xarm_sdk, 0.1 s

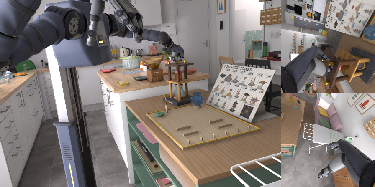R 374 -500 499, 0 0 -100, 100 0 0, 96, tips 15 -12 123, 21 106 124, 4 106 125, -13 107 122, -28 104 102. L 400 600 315, -16 53 -83, -95 -32 -2, 5, tips 15 -34 123, 15 -63 125, 6 -45 63, -10 -42 56, -22 -42 51. Base. Camera 564 -992 496, -27 93 -24, 96 25 -9
right.set_servo_cartesian([374.2, -499.7, 499.1, -180.0, 0.0, 90.0])
right.set_gripper_position(850)
right.move_thumb(14.9, -12.0, 123.1)
right.move_index(21.1, 105.7, 124.2)
right.move_middle(3.9, 106.3, 125.3)
right.move_ring(-12.5, 106.7, 121.6)
right.move_little(-28.2, 104.4, 102.2)
left.set_servo_cartesian([400.2, 600.2, 315.1, -178.7, 33.6, -70.6])
left.set_gripper_position(47)
left.move_thumb(15.2, -33.7, 123.5)
left.move_index(15.3, -62.7, 124.7)
left.move_middle(6.4, -45.3, 62.5)
left.move_ring(-10.4, -42.1, 56.0)
left.move_little(-22.1, -42.1, 50.8)
base.move(0.0, 0.0, 0.0)

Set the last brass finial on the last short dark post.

right.set_servo_cartesian([373.9, -499.9, 499.0, -180.0, 0.0, 90.0])
left.set_servo_cartesian([399.4, 600.5, 310.5, -178.7, 33.7, -70.6])
left.set_gripper_position(0)
left.move_thumb(16.1, -44.4, 120.3)
left.move_index(16.5, -52.7, 121.7)
left.move_middle(6.4, -44.5, 63.0)
left.move_ring(-10.6, -42.3, 55.9)
left.move_little(-21.7, -42.1, 50.6)
